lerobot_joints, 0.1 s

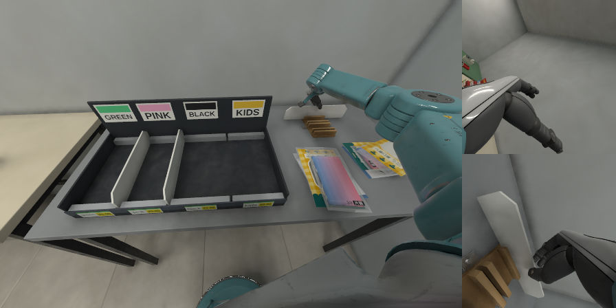R joints 92 53 -88 53 40 -60 19, 634 -624 85, -17 -60 -78, 96 -27 0, 13, tips 15 32 125, 21 59 126, 4 61 126. L joints 155 64 -30 133 75 -115 138, 207 298 660, 83 -50 24, -44 -86 -24, 96, tips 15 12 123, 21 -106 124, 4 -106 125. Torso joints 249. Base. Head -20 48. Camera 166 -27 461, 63 -23 -74, -34 -94 0
{"right_j1.pos": 92.2, "right_j2.pos": 52.8, "right_j3.pos": -88.0, "right_j4.pos": 53.2, "right_j5.pos": 40.5, "right_j6.pos": -59.6, "right_j7.pos": 19.5, "right_grip.pos": 13, "right_thumb_x.pos": 14.8, "right_thumb_y.pos": 31.9, "right_thumb_z.pos": 124.6, "right_index_x.pos": 21.3, "right_index_y.pos": 58.8, "right_index_z.pos": 126.1, "right_middle_x.pos": 3.8, "right_middle_y.pos": 60.5, "right_middle_z.pos": 125.9, "left_j1.pos": 154.8, "left_j2.pos": 64.1, "left_j3.pos": -29.7, "left_j4.pos": 132.6, "left_j5.pos": 74.6, "left_j6.pos": -115.4, "left_j7.pos": 137.7, "left_grip.pos": 100, "left_thumb_x.pos": 15.2, "left_thumb_y.pos": 11.9, "left_thumb_z.pos": 123.1, "left_index_x.pos": 21.2, "left_index_y.pos": -105.6, "left_index_z.pos": 124.3, "left_middle_x.pos": 4.1, "left_middle_y.pos": -106.2, "left_middle_z.pos": 125.3, "t1.pos": 248.8, "forward.pos": 0.0, "left.pos": 0.0, "turn_left.pos": 0.0, "pan.pos": -20.0, "tilt.pos": 48.0}

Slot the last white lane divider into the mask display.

{"right_j1.pos": 90.1, "right_j2.pos": 52.2, "right_j3.pos": -87.9, "right_j4.pos": 52.1, "right_j5.pos": 39.6, "right_j6.pos": -57.8, "right_j7.pos": 21.0, "right_grip.pos": 3, "right_thumb_x.pos": 14.8, "right_thumb_y.pos": 36.9, "right_thumb_z.pos": 123.6, "right_index_x.pos": 21.3, "right_index_y.pos": 51.8, "right_index_z.pos": 125.1, "right_middle_x.pos": 3.8, "right_middle_y.pos": 54.5, "right_middle_z.pos": 124.9, "left_j1.pos": 154.9, "left_j2.pos": 64.1, "left_j3.pos": -29.7, "left_j4.pos": 132.6, "left_j5.pos": 74.6, "left_j6.pos": -115.4, "left_j7.pos": 137.7, "left_grip.pos": 100, "left_thumb_x.pos": 15.1, "left_thumb_y.pos": 11.9, "left_thumb_z.pos": 123.1, "left_index_x.pos": 21.2, "left_index_y.pos": -105.6, "left_index_z.pos": 124.3, "left_middle_x.pos": 4.1, "left_middle_y.pos": -106.1, "left_middle_z.pos": 125.3, "t1.pos": 248.6, "forward.pos": 0.0, "left.pos": -0.1, "turn_left.pos": 0.0, "pan.pos": -19.9, "tilt.pos": 48.1}
